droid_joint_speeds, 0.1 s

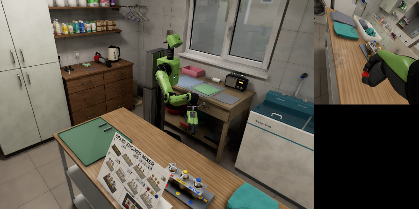R joints 61 36 56 -88 27, 633 -552 999, 0 -1 -100, 58 -82 0, 16, tips 15 33 124, 23 64 126, 6 64 125, -11 43 56. Torso joints 637. Base. Camera 1103 -1572 1775, -53 70 -47, 79 62 3

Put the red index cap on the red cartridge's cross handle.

[0.01, -0.01, -0.02, 0.01, 0.00, 0.99, 0.000, 0.000, 0.000, 0.000, 0.000, 0.000, 0.000, 0.000, 0.000, 0.000, 0.000, 0.000, 0.000, 0.300, -0.005, -0.37]
